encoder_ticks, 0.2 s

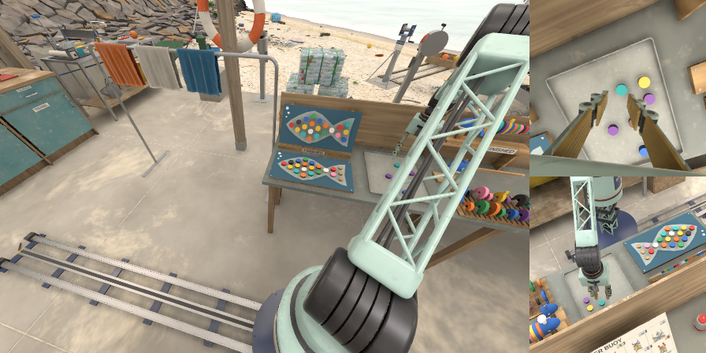R joints 68 58 71 1 52 3, 394 -889 78, 0 2 -100, -95 -33 -1, 46. Torso joints 163. Base. Camera 51 173 772, 60 -32 -73, -46 -89 0
2821,2707,2860,2055,2639,2078,46,163,0,0,2048

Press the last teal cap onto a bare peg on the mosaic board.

2825,2724,2847,2050,2622,2078,46,163,0,0,2048
